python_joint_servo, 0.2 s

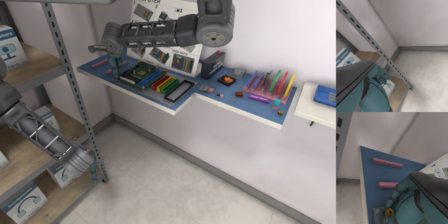R joints 36 16 -88 93 2 -63 67, 392 82 914, 0 -1 -100, 91 41 0, 15, tips 15 32 124, 23 62 126, 6 62 125, -10 41 66. L joints -9 8 -83 45 -47 -63 145, 75 111 632, -1 0 -100, -88 -48 1, 96, tips 15 12 123, 21 -106 124, 4 -106 125, -13 -107 122. Torso joints 576. Camera -372 -267 1364, 76 11 -64, 15 -99 0
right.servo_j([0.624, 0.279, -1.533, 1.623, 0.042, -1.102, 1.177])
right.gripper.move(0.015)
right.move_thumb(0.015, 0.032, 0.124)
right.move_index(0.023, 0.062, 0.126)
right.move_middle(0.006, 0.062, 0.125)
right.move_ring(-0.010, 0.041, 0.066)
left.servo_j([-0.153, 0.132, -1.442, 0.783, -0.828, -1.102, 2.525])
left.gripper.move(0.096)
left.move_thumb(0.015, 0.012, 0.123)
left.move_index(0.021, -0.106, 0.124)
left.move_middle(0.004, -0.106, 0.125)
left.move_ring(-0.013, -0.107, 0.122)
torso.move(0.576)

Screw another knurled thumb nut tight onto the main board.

right.servo_j([0.683, 0.318, -1.579, 1.631, 0.140, -0.965, 1.042])
right.gripper.move(0.009)
right.move_thumb(0.015, 0.036, 0.124)
right.move_index(0.023, 0.058, 0.125)
right.move_middle(0.006, 0.058, 0.125)
left.servo_j([-0.153, 0.130, -1.442, 0.778, -0.829, -1.100, 2.528])
